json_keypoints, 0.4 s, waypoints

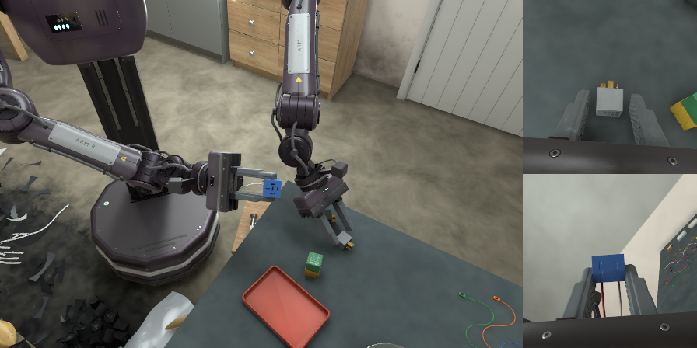R 614 280 203, 63 73 27, 63 -27 -73, 29. L 654 436 38, 66 30 -69, 42 -91 0, 41. Camera 1018 130 728, -63 21 -75, 31 95 1
{"right": {"points": [538.8, 192.5, 170.3, 598.5, 286.6, 221.0, 629.7, 273.2, 185.2]}, "left": {"points": [575.6, 400.3, 121.1, 667.1, 408.7, 38.1, 641.6, 464.0, 38.0]}}

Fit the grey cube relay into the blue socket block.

{"right": {"points": [538.8, 192.5, 170.3, 607.8, 282.7, 210.4, 620.4, 277.3, 195.9]}, "left": {"points": [605.4, 412.5, 125.0, 673.2, 410.8, 21.4, 647.2, 465.9, 21.4]}}
